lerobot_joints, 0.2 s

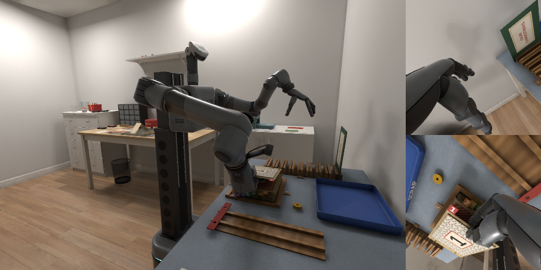R joints 52 93 -70 81 145 -77 76, 500 -412 83, 1 98 -19, 1 -19 -98, 0, tips 17 38 123, 24 53 125, 6 53 124, -14 43 57. L joints 52 50 -31 117 47 -99 54, 599 154 233, 0 0 -100, -100 0 0, 96, tips 17 13 122, 29 -106 123, 6 -107 125, -18 -107 121. Torso joints 577. Base. Camera 655 -1051 348, -46 87 -19, 89 46 -3
{"right_j1.pos": 52.4, "right_j2.pos": 93.4, "right_j3.pos": -69.6, "right_j4.pos": 80.6, "right_j5.pos": 145.4, "right_j6.pos": -77.3, "right_j7.pos": 76.4, "right_grip.pos": 0, "right_thumb_x.pos": 17.2, "right_thumb_y.pos": 37.8, "right_thumb_z.pos": 123.1, "right_index_x.pos": 24.0, "right_index_y.pos": 53.4, "right_index_z.pos": 124.8, "right_middle_x.pos": 5.6, "right_middle_y.pos": 53.4, "right_middle_z.pos": 124.1, "right_ring_x.pos": -13.6, "right_ring_y.pos": 42.9, "right_ring_z.pos": 56.7, "left_j1.pos": 51.8, "left_j2.pos": 49.5, "left_j3.pos": -30.5, "left_j4.pos": 116.6, "left_j5.pos": 47.0, "left_j6.pos": -99.0, "left_j7.pos": 54.0, "left_grip.pos": 100, "left_thumb_x.pos": 16.9, "left_thumb_y.pos": 12.6, "left_thumb_z.pos": 122.0, "left_index_x.pos": 29.1, "left_index_y.pos": -106.0, "left_index_z.pos": 123.5, "left_middle_x.pos": 5.6, "left_middle_y.pos": -106.9, "left_middle_z.pos": 124.6, "left_ring_x.pos": -18.0, "left_ring_y.pos": -107.0, "left_ring_z.pos": 121.0, "t1.pos": 577.4, "forward.pos": 0.0, "left.pos": 0.0, "turn_left.pos": 0.0}

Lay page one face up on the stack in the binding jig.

{"right_j1.pos": 52.9, "right_j2.pos": 94.4, "right_j3.pos": -69.7, "right_j4.pos": 82.7, "right_j5.pos": 143.6, "right_j6.pos": -75.9, "right_j7.pos": 77.6, "right_grip.pos": 0, "right_thumb_x.pos": 21.1, "right_thumb_y.pos": 61.9, "right_thumb_z.pos": 113.0, "right_index_x.pos": 23.1, "right_index_y.pos": 38.7, "right_index_z.pos": 118.5, "right_middle_x.pos": 5.6, "right_middle_y.pos": 43.2, "right_middle_z.pos": 118.3, "right_ring_x.pos": -13.5, "right_ring_y.pos": 43.0, "right_ring_z.pos": 56.7, "left_j1.pos": 51.8, "left_j2.pos": 49.5, "left_j3.pos": -30.5, "left_j4.pos": 116.6, "left_j5.pos": 47.0, "left_j6.pos": -99.0, "left_j7.pos": 54.0, "left_grip.pos": 100, "left_thumb_x.pos": 16.9, "left_thumb_y.pos": 12.6, "left_thumb_z.pos": 122.0, "left_index_x.pos": 29.1, "left_index_y.pos": -106.0, "left_index_z.pos": 123.5, "left_middle_x.pos": 5.6, "left_middle_y.pos": -106.9, "left_middle_z.pos": 124.6, "left_ring_x.pos": -18.0, "left_ring_y.pos": -107.0, "left_ring_z.pos": 121.0, "t1.pos": 577.4, "forward.pos": 0.0, "left.pos": 0.0, "turn_left.pos": 0.0}
